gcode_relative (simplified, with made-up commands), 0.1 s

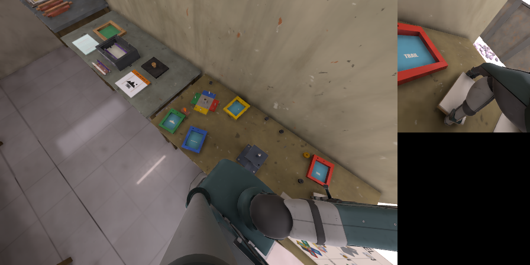R 412 -404 817, 8 6 -99, 52 -86 -1, 96, tips 15 -11 123, 21 110 122, 4 109 124. Base. Camera -19 210 1704, 27 24 -93, 66 -75 0

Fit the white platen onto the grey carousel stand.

G91 G1 X1.1 Y0.0 Z7.0 A0.0 B0.0 C0.0 S91.0
